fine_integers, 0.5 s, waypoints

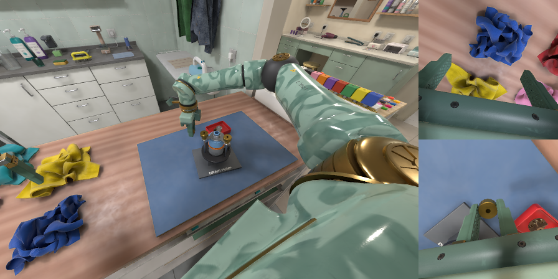R 543 -289 84, 0 -1 -100, 66 -76 1, 26. L 525 222 206, 0 0 -100, 0 100 0, 110. Base. Head -40 46. Camera 133 -52 513, 54 -44 -72, -64 -77 0
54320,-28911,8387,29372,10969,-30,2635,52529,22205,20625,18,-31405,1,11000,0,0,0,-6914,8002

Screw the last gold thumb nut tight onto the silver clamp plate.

52240,-29947,19516,21288,23043,-67,26,52515,22205,20626,17,-31416,2,11000,-4,0,-1,-6914,8002
